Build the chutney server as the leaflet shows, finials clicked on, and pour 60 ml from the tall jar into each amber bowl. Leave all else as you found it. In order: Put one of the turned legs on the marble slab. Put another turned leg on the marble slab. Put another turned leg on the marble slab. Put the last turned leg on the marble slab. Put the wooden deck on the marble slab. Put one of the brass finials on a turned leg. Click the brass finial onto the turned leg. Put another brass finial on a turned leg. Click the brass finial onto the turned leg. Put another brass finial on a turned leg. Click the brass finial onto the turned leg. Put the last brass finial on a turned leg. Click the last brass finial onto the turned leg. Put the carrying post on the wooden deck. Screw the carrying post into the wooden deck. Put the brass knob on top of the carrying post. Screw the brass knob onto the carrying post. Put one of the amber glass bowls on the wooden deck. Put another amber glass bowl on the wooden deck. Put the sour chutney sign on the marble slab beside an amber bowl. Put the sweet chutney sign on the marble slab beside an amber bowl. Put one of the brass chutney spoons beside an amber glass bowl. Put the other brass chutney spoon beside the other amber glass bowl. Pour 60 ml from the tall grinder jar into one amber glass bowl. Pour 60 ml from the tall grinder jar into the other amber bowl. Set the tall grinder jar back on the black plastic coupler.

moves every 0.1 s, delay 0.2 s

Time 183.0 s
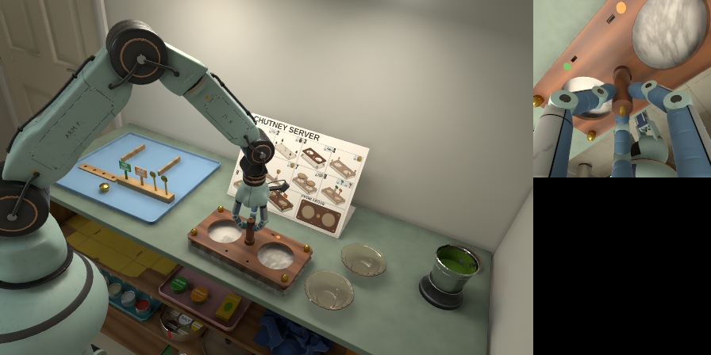C534 R501676453500600500450500413017t500484646i515508646m485509646e442554431

R500499500500540500500
R500499500500525500500
Rt500513494i481492490m517489490
Rt500510495i484494492m514491492
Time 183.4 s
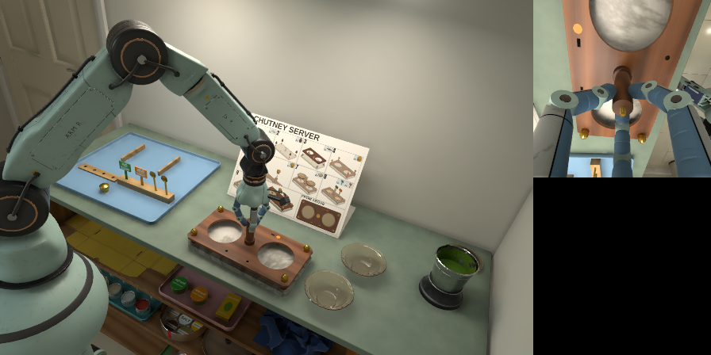C534 R501676453500600500416500446017t500484646i515508646m485509646e442554431

hold
Rt500511495
hold
hold
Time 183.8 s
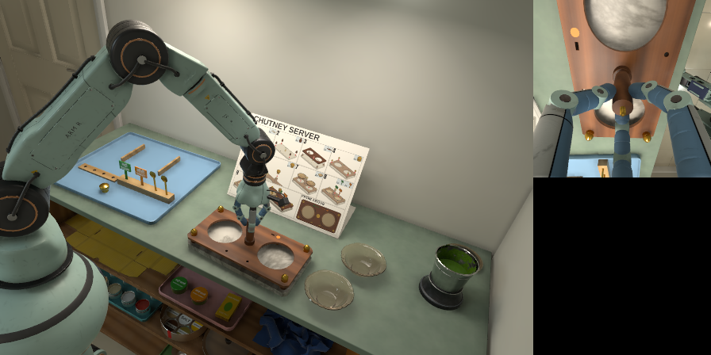C534 R501676453500600500416500446018t500484646i515508646m485509646e442554432

R500498500
hold
hold
R500499500500499500500t500508496i487496494m511493494
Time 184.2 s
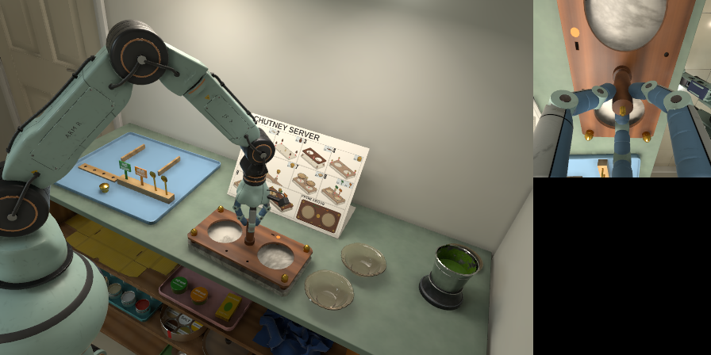C534 R501676453500600500416500446018t500484646i515509647m485509646e442554432

R500499500500495500500t500503499i496498498m504498498
R500498500500484500500t500499500i501500500m499500500
R500499500500471500500t500497500i503501500m498502500
R500499500500457500500t500495500i504502500m497503500
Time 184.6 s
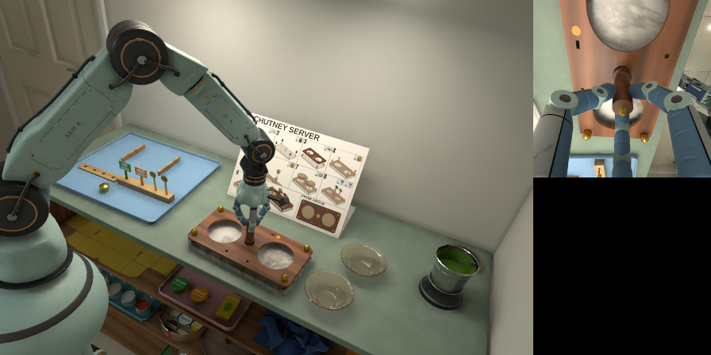C534 R501676453500600500422500437020t500483647i515510647m484509646e442554432

R500500500501446500500
R500500500501442500500m498501500
R500500500500441500500i502501500
R499500500500442500500t500499500m499500500
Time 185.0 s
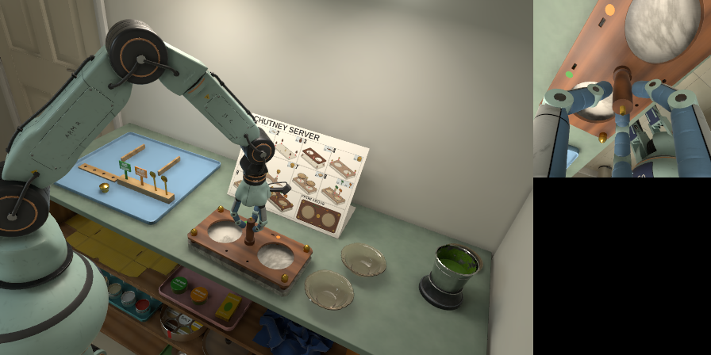C534 R502676453500600500496500400028t500478647i519511647m481512646e442554431

R499500500500441500500
R500500500500441500500t500499500
R500500500500442500500
R500500500501441500500
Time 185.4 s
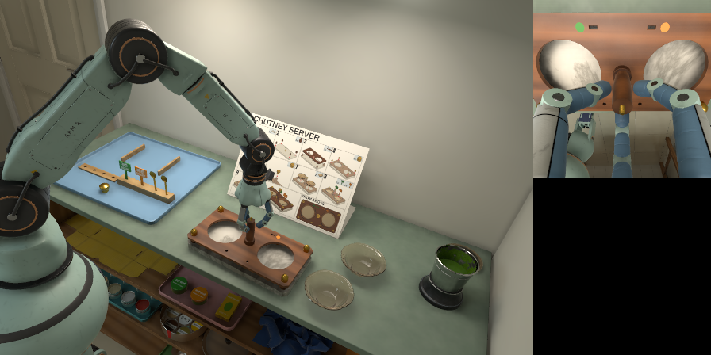C534 R501676453500600500567499425030t500477647i520512647m480512646e441554431

R500500500501441500500
R500500500500441500500
R500500500500441500500
R500500500500441500500
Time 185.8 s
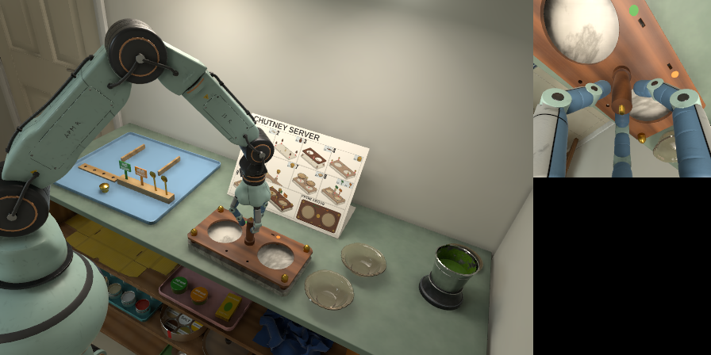C534 R501676453500600500599500515030t500477647i520512647m480512646e441554431

R501500500500442500500
R500500500500441500500
R500500500500440500500
R500500500500442500500
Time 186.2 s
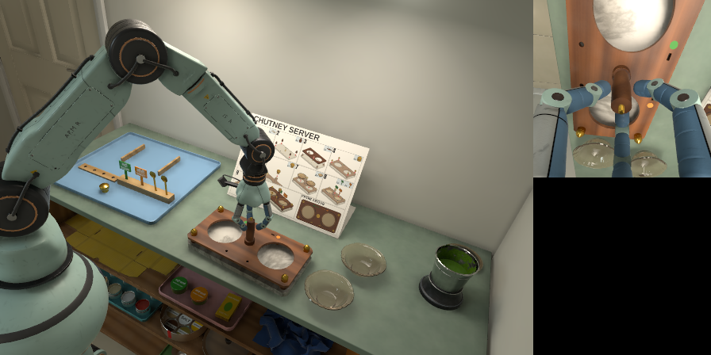C534 R501676453500600501560500580030t500477647i520512647m480512646e442554431

R500500500500442500500
R500500500500441500500
R500500500500440500500
R500500500500441500500
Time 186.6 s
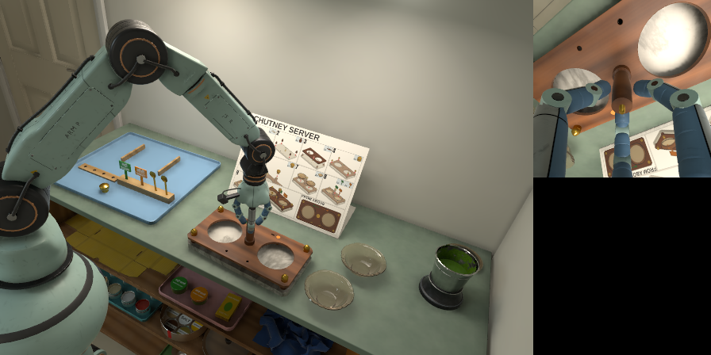C534 R501676453500600500467500594030t500477647i520512647m480512646e442554431

R500500500500442500500
R500500500500442500500
R500500500500442500500
R500500500500449500500
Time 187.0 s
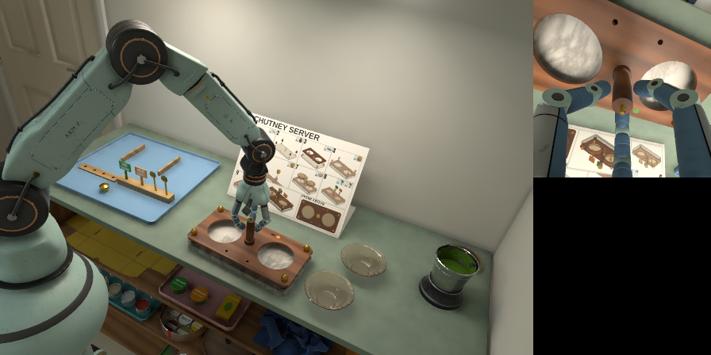C534 R501676453499600500406500535030t500477647i520512647m480512646e442554431

R500500500501459500500
R500500500501477500500
R500500500500492500500
hold
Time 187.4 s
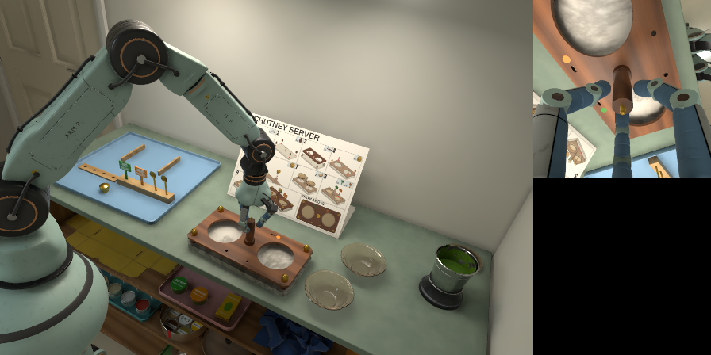C534 R501676453500600500401500486030t500477647i520512647m480512646e442554431

hold
hold
hold
hold
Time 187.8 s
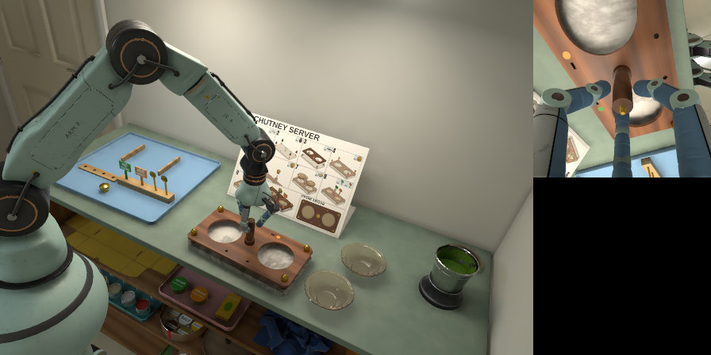C534 R501676453500600500401500486030t500477647i520512647m480512646e442554431

hold
R500501500500501500500t500505500i495497500m504498500
R500501500500502500500
R500500500500503500500t500505500m504498500
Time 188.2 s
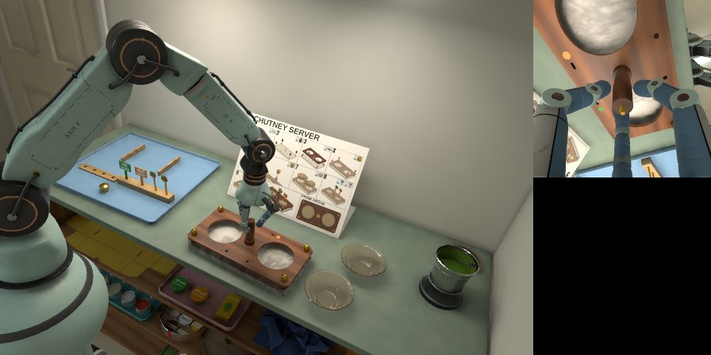C534 R501676453500600500401500487027t500479647i519511647m481511647e442554432

R500499500500505500500t500505500i495497500m504497500
R500500500500514500500t500505500i499499499m504497500
R500500500500524500500t500500499m502499500
R500500500500537500500t500506497i490495495m508495496
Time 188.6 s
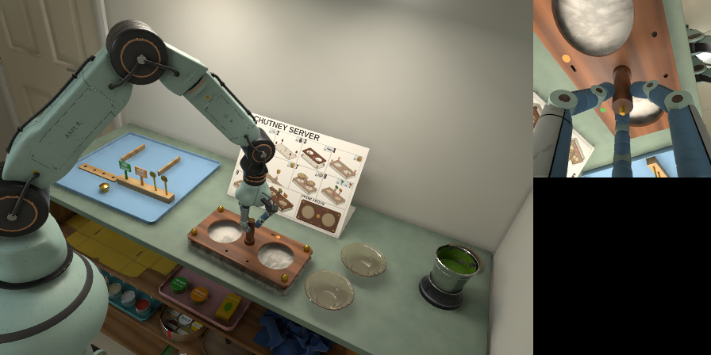C534 R501676453500600500400500503020t500483647i517509648m485509647e442554431

R500500500500548500500t500512494i483491491m514491492
R500500500500553500500t500514493i481490490m515490490
R500500500499555500500t500515493i480490489m517489489
R500500500499556500500t500516492i479489488m518488488
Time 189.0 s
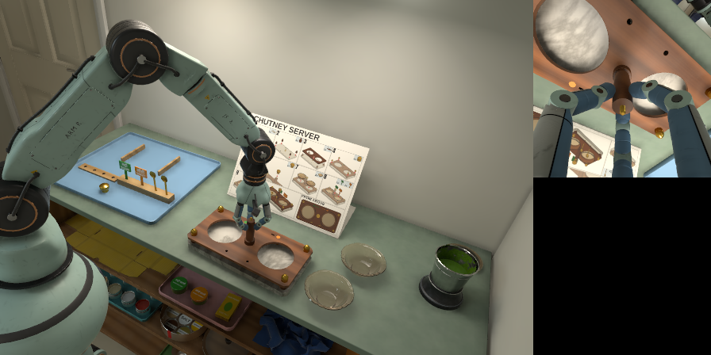C534 R501676453500600500419500559018t500483646i515508646m486509646e442554431

R500500500500555500500t500517491i478488487m519487487
R500500500500554500500
R500500500500554500500
R500500500500555500500
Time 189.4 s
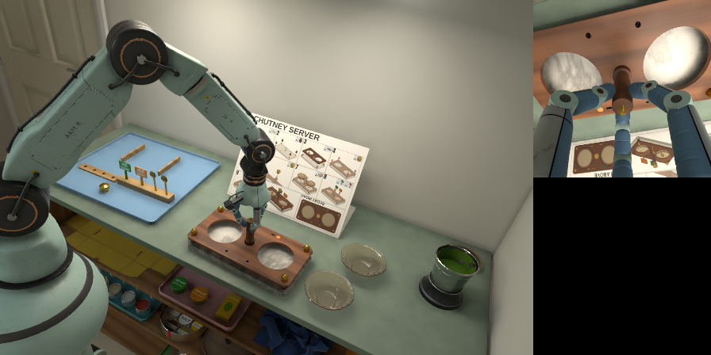C534 R501676453500600500498500600017t500483646i515508646m486509646e442554431

R500500500500556500500
R500500500500555500500
R500500500500555500500
R500500501500554500500
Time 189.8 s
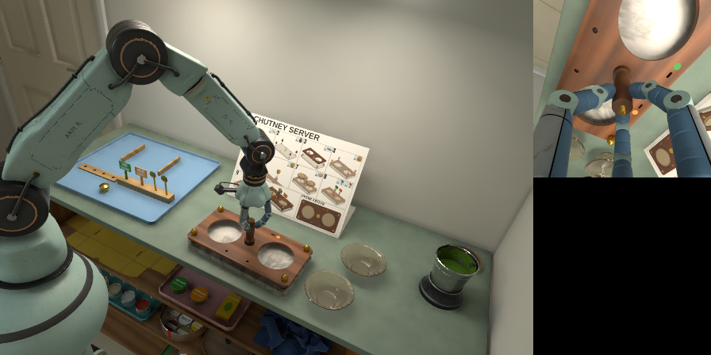C534 R501676453500600500565500576017t500483646i515508646m486509646e442554431

R500500501500555500500t500515492i479492489m515486489
R500500501500555500500t500517491i476493487m516483487
R500500501500555500500
R500500501500555500500
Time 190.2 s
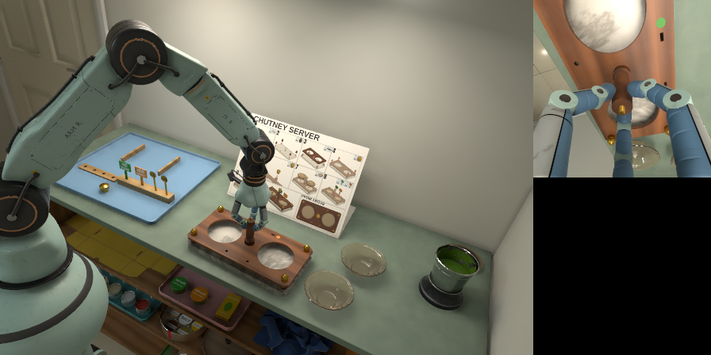C534 R501676453500600500600500495017t500483646i516506646m487510646e442554431

R500499501500553500500i476494487m516483487
R501499501500540500500
R500500500500482500500i475498488m514479487
Ri476500489m514476487
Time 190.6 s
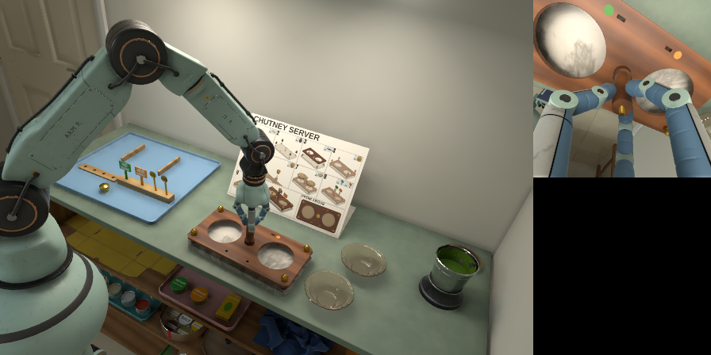C534 R501676453500600500581500441017t500484646i515503646m488513646e442554431

hold
hold
hold
R500500499
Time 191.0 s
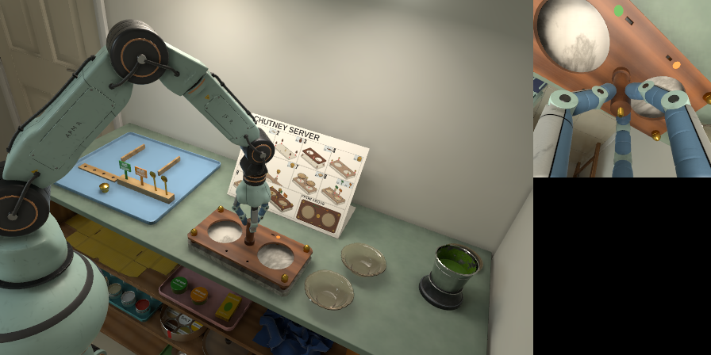C534 R502676454500600500592500462017t500484646i513505646m485511646e442554432

Ri479499489m518478485
hold
hold
Rt500511495i488497494m514488491
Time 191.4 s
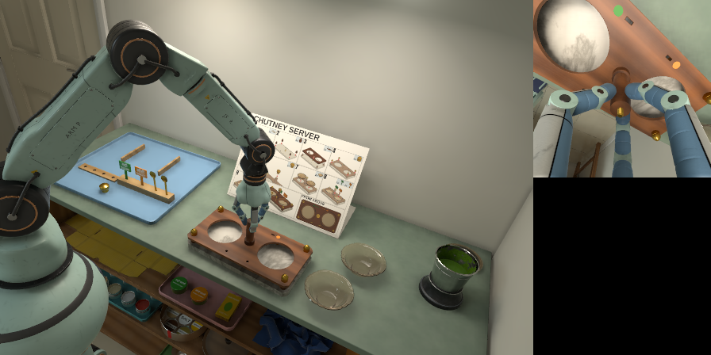C534 R502676454500600500592500462017t500484646i513505646m484510647e442554432

Rt500503499i497500499m503496499
Rt500498500i501501500m499501500
Rt500496500i503502500m497501500
Rt500494500i507505500m494502500
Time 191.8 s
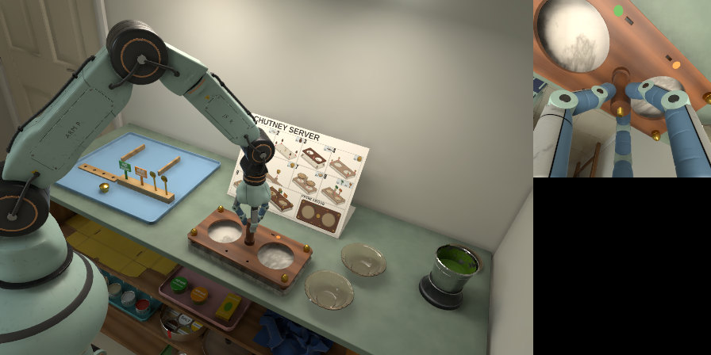C534 R502676454500600500592500462019t500482646i514505646m484511647e442554432

Rt500487500i513509500m489505500
Rt500490500i511509500m492503500
Rt500494500i507506501
Ri502502501
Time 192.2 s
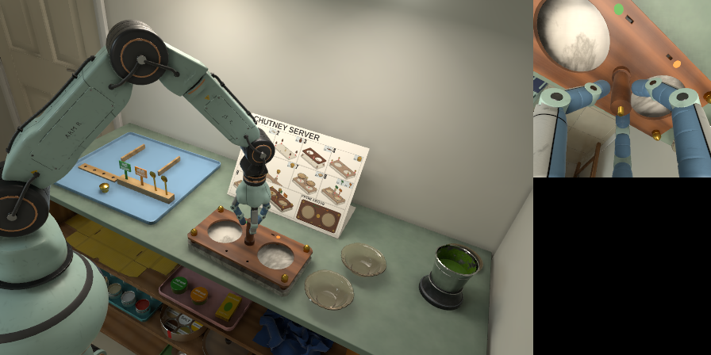C534 R502676453500600500592500462041t500471646i524513646m475515647e442554431

hold
R500498500i499500500
R499492499
R499487498
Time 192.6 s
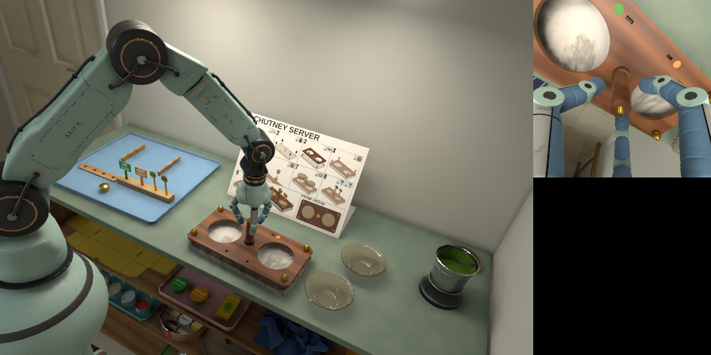C534 R501676453500600500592500462044t500470646i526515647m474515647e442554431

R499484499
R497483501500499500500
R490483505500496500500
R479485510500491500500
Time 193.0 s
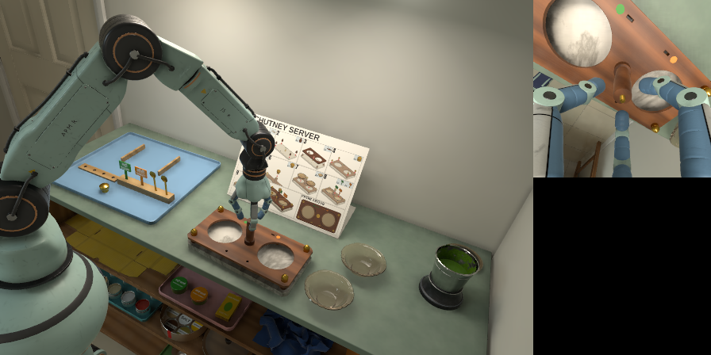C534 R501669453500600500593500462044t500470646i526515647m474515647e438551430

R466490516500483500500
R456494520500476500500
R453497522500470501500
R452500523500466501500
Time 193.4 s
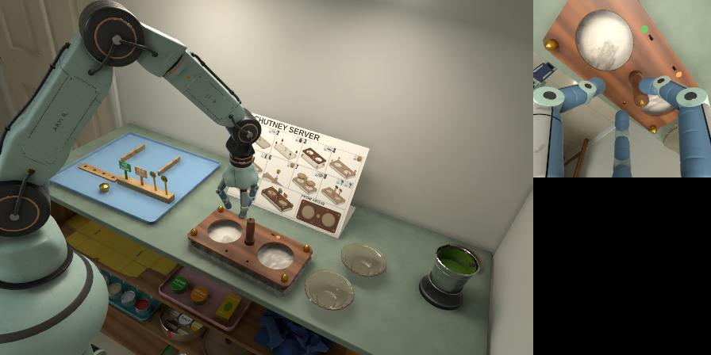C534 R485665461501600500600499491044t500470646i526515647m474515647e429545431

R452502523500465500500
R451503523500464500500
R451503523500464501500
R452504523500465501500
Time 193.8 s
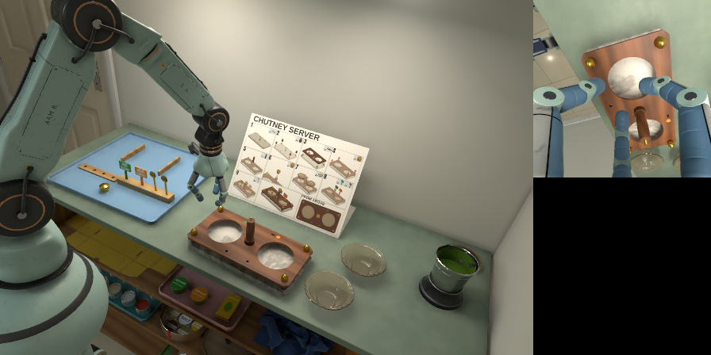C534 R467665470501600500593499536044t500470646i526515647m474515647e418540434

R453505522500465501500
R452506522500465501500
R452506522500465501500
R452506522500465501500
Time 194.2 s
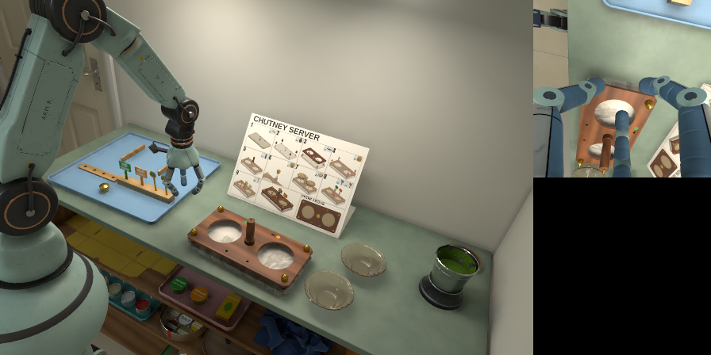C534 R443668482500600500556500583044t500470646i526515647m474515647e410539437

R452507523501465501500
R453508522501466501500
R453509522500465501500
R452509522500464500500
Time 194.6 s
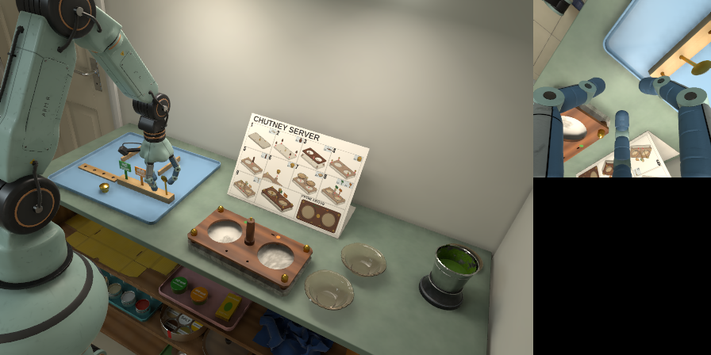C534 R425671491500600500513500599044t500470646i526515647m474515647e403539443

R452510522500465500500
R453510523501465501500
R453512523501465501500
R454513522500465501500
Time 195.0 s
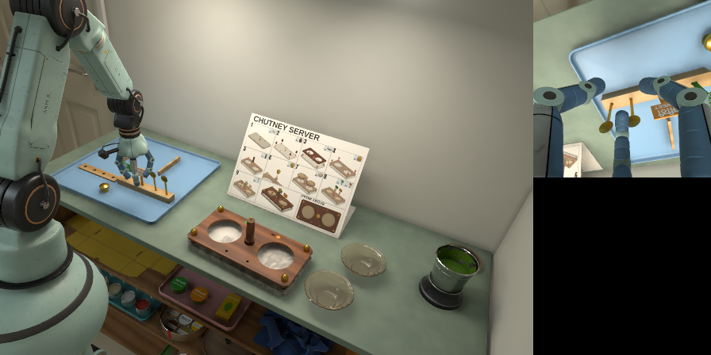C534 R402675503501600500454500589044t500470646i526515647m474515647e395542451

R453514522500465501500
R454516521500467501500
R459518519501474501500
R465520516501481501500
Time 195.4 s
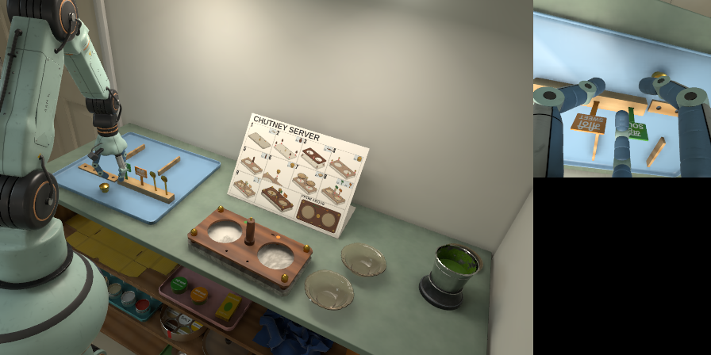C534 R385681511501600499420501560044t500470646i526515647m474515647e387548460

R477519510500488501500
R488515505500493500500
R496507502
hold
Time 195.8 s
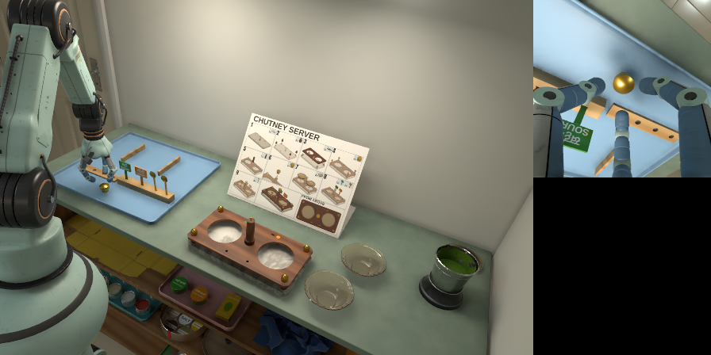C534 R374689517501600499409501542044t500470646i526515647m474515647e381555467

R500500500
hold
R500502500
R501506500
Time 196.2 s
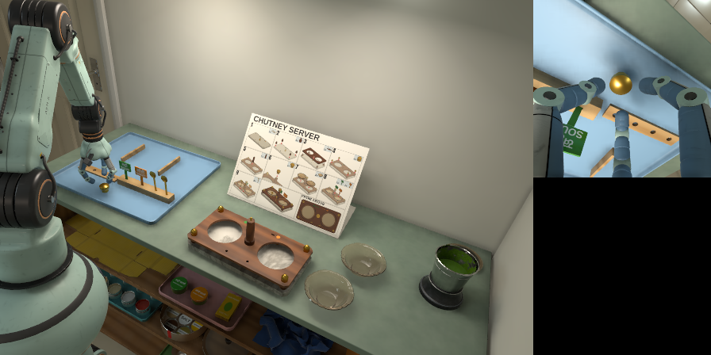C534 R374689517500600500409500541044t500470646i526515647m474515647e381555468

R502511501500500501500
R501514501
R501514501
R500513500
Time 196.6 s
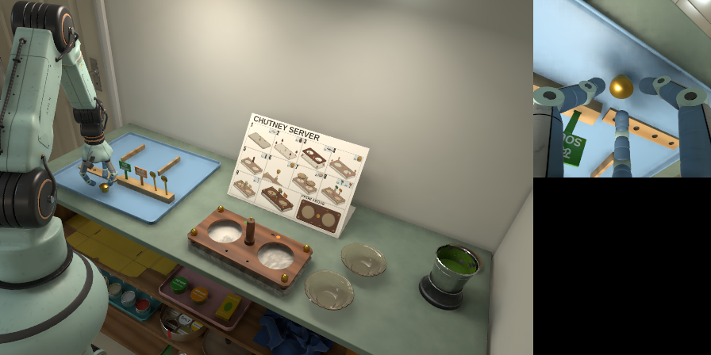C534 R374694517500600500409500541044t500470646i526515647m474515647e381558470

R500509500
R500505500
hold
hold
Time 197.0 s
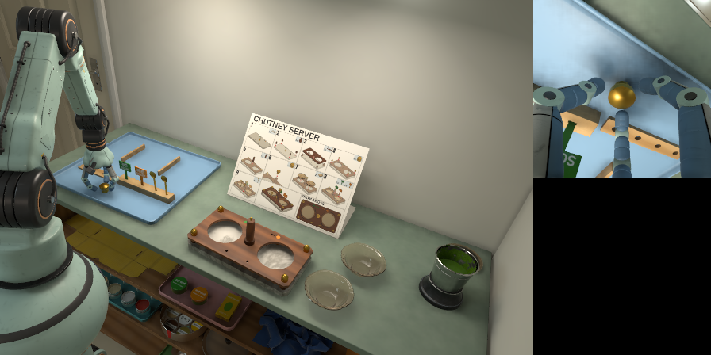C534 R374698517500600500409500541044t500470646i526515647m474515647e381561472

Rt500502500i498498500m502499500
Rt500505500i495497500m505497500
hold
Rt500505500i495497500m505497500
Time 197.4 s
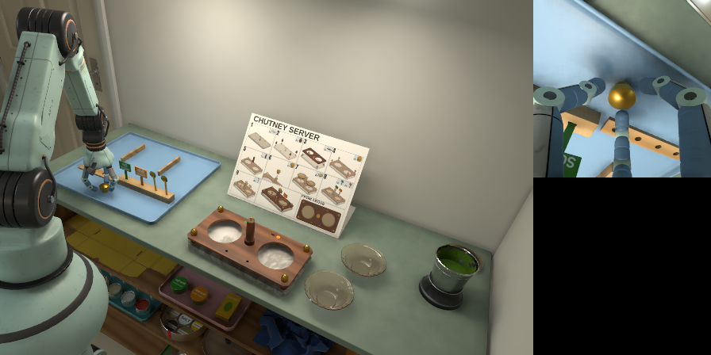C534 R374698517500600500409500541038t500473646i523513647m476514647e381561472

Rt500505500i495497500m505497500
Rt500505500i495497500m505497500
Rt500505500i495497500m501500500
Rt500503498i495497497m506497497
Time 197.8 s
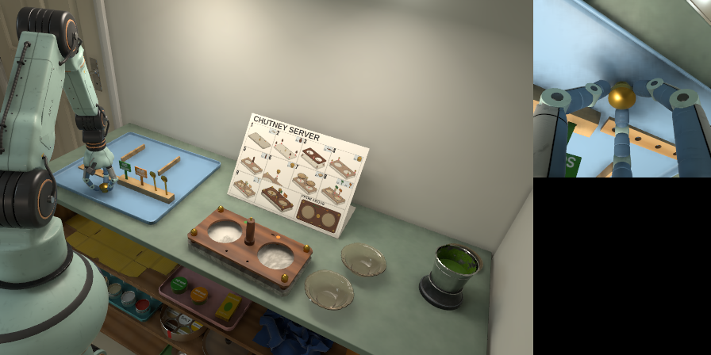C534 R374697517500600500409500541029t500478647i519511647m480511647e381561472

Rt500509496i487493493m513492493
Rt500511494i485491491m517490491
Rt500511495m515491492
R501493500i486493493m515492493
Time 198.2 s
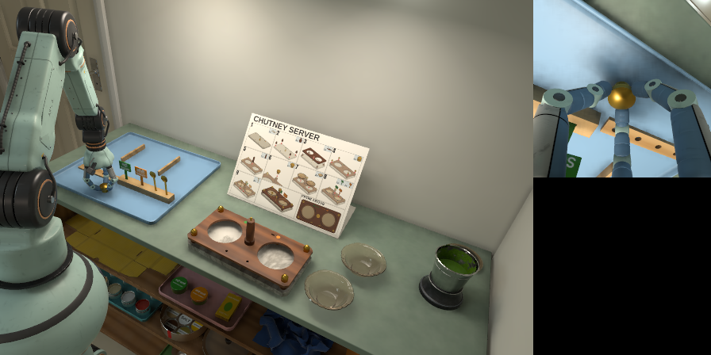C534 R374698517500600500409500541026t500479646i518510646m481511646e381561472

R503485499500499500500
R511477495500498500500
R522471490500498500500i486492493m515491493
R532470485500497500500t500512495i484491492m517490492
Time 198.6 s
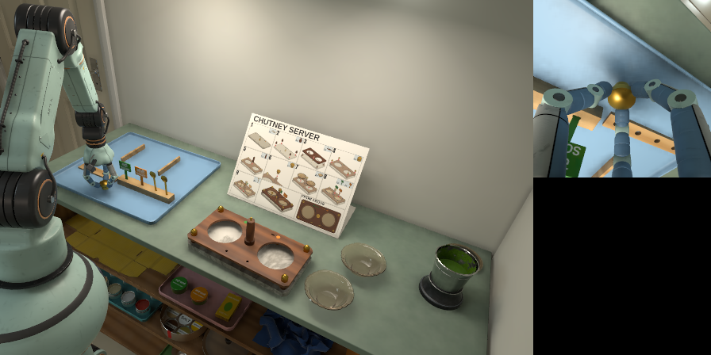C534 R377692516500600500408500540026t500479646i518510646m481511646e382556469

R538473482500495500500t500514494i482490490m519489490
R541477480499494500500t500515493i480490489m520488489
R544479480499494500500
R544482480500494499500
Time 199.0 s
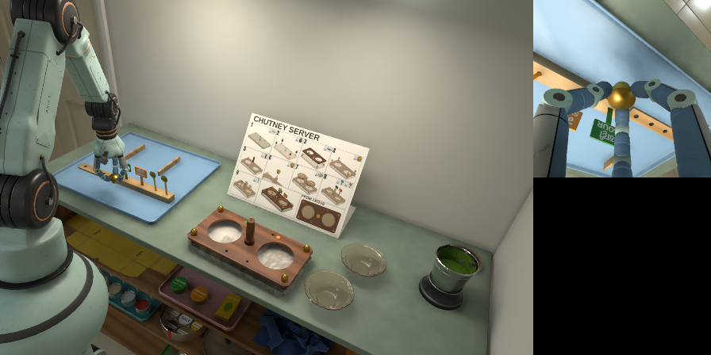C534 R394679507499600500406499533026t500479646i518510646m482511646e390547458

R545484479500494499500
R545486478499494499500
R545487479499494500500
R546487479500494500500
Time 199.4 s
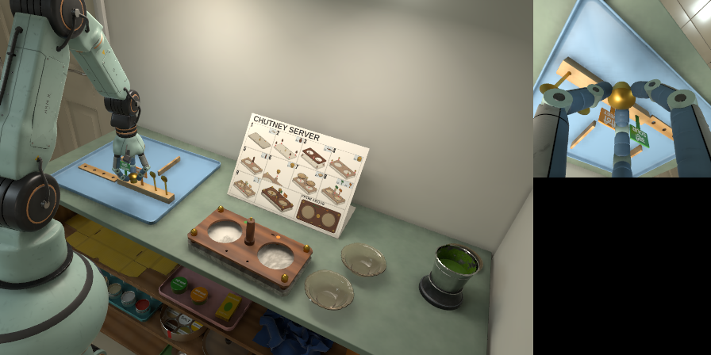C534 R413672498499600500403499524026t500479646i517510646m481511646e398541448

R546488479500494499500
R546489479500494499500
R546490479500494499500
R546491479499494499500
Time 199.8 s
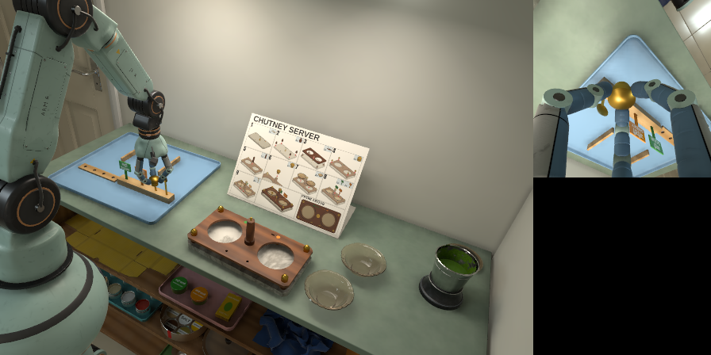C534 R433667488499600501401499515026t500479646i517510646m481511646e404538440

R546491479499494499500
R546491479500494499500
R546491479500494500500
R546492479499494500500
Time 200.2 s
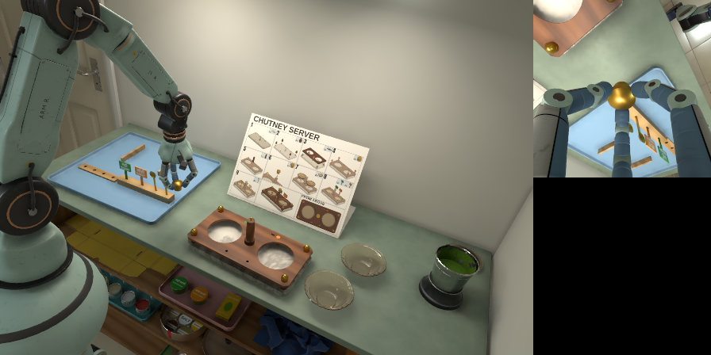C534 R453663478499600501400499506026t500479646i517510646m481511646e410538435

R546494479499494499500
R546494479500495499500
R547494479500495499500
R547495478500494499500
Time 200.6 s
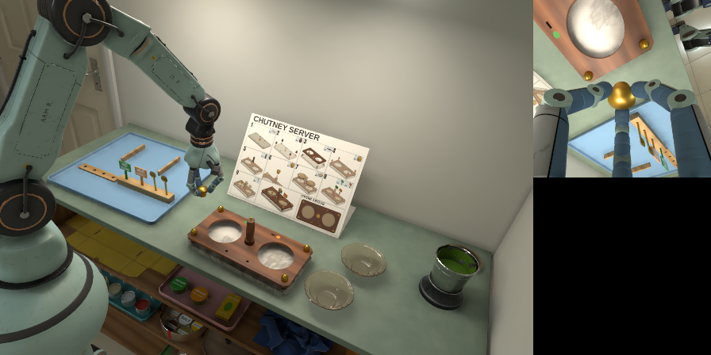C534 R470661469499600500400499499026t500479646i517510646m481511646e418540432

R546496479500494499500
R544497480
R541498481
R532500485499499500500
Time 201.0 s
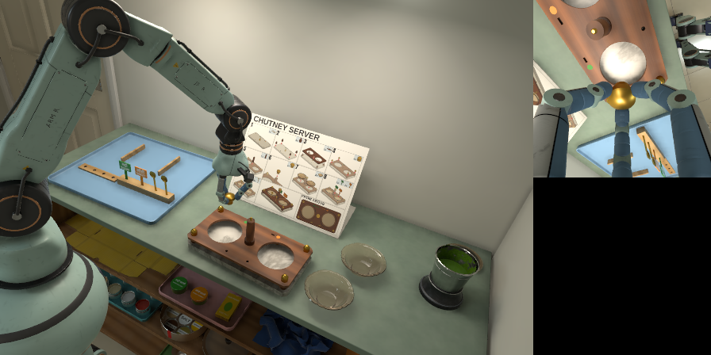C534 R490659459499600501400499491026t500479646i517510646m481511646e428544430

R522503490499497500500m519487488
R511503495500497499500
R503501498500498499500
hold
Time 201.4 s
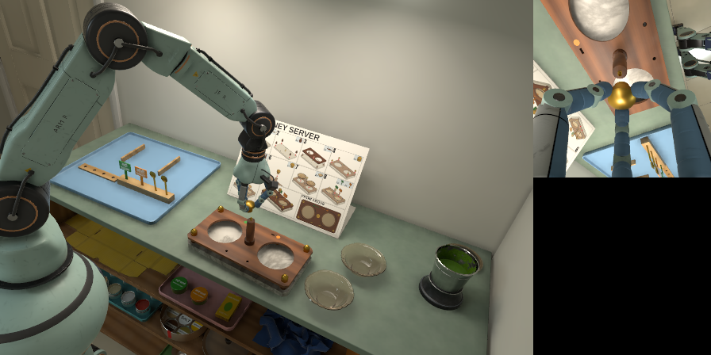C534 R500660454499600500401499488026t500479646i517510646m481510646e434547429

hold
hold
R501501500
R501503499
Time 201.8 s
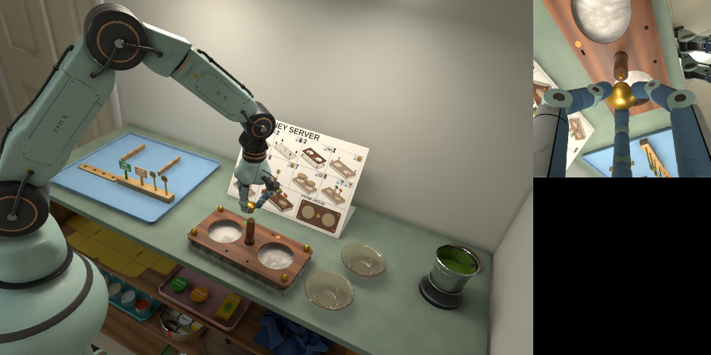C534 R500660454500600500401500487026t500479646i517510646m481510646e434547429

R502505498
R502505498500500499500
R502505498
R501505498
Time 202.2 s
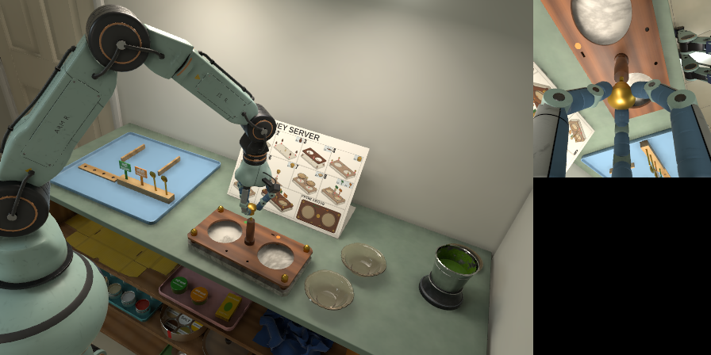C534 R501662454500600500401500487026t500479646i517510646m481510646e435548429

R501505499
R501505499
R500505500
R500505500
